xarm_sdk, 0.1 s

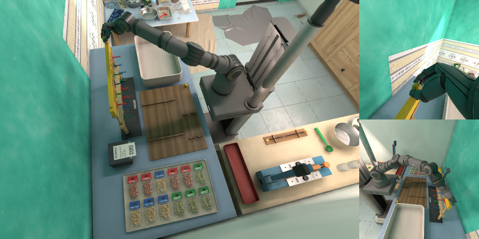R 675 -269 358, 60 5 -80, 17 -98 6, 15, tips 13 25 104, 18 51 105, 3 52 105. Base. Camera 492 569 1001, -13 -42 -90, -97 23 3
arm.set_servo_cartesian([675.2, -269.1, 357.9, 175.6, -37.0, 12.4])
arm.set_gripper_position(154)
arm.move_thumb(13.1, 24.6, 104.2)
arm.move_index(18.2, 51.4, 105.0)
arm.move_middle(3.4, 52.2, 105.1)
base.move(0.0, 0.0, 0.0)

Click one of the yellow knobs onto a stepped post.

arm.set_servo_cartesian([676.1, -268.7, 352.5, 175.9, -36.4, 12.3])
arm.set_gripper_position(5)
arm.move_thumb(14.2, 40.6, 99.2)
arm.move_index(17.6, 42.6, 101.8)
arm.move_middle(3.7, 46.1, 102.9)
base.move(0.0, -0.1, 0.0)
